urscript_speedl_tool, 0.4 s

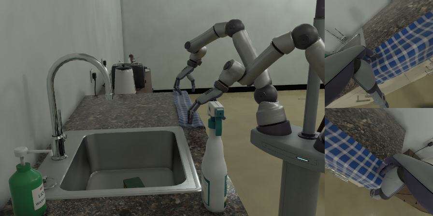R 131 453 1890, 19 98 0, -98 19 -4, 60, tips 16 13 136, 26 89 138, 5 90 138, -15 90 134. L 177 461 1379, 1 100 3, 100 -1 7, 106, tips 3 29 127, 29 -120 135, 6 -124 137, -18 -121 132. Camera 1387, -1 28 96, 100 3 0

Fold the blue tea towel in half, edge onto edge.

speedl(in_tool([0.000, 0.078, -0.015, 0.00, 0.00, 0.00]), a=5) # right
rq_move(107) # right
set_thumb([0.000, 0.000, 0.000]) # right
set_index([0.000, 0.000, 0.000]) # right
set_middle([0.000, 0.000, 0.000]) # right
set_ring([0.000, 0.000, 0.000]) # right
speedl(in_tool([0.003, -0.077, -0.001, 0.00, 0.00, 0.00]), a=5) # left
rq_move(0) # left
set_thumb([0.000, 0.000, 0.000]) # left
set_index([0.000, 0.000, 0.000]) # left
set_middle([0.000, 0.000, 0.000]) # left
set_ring([0.000, 0.000, 0.000]) # left
